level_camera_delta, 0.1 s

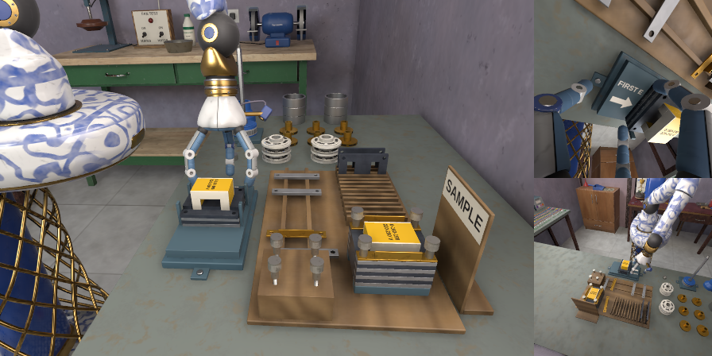R -91 305 591, -2 97 -25, -6 -25 -97, 96, tips 0 -56 147, 49 28 147, -49 28 147. Base. Camera 355, -2 47 88, 100 3 0

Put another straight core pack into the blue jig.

R512477503504483500521t500488500i511506500m489506500 B500500500
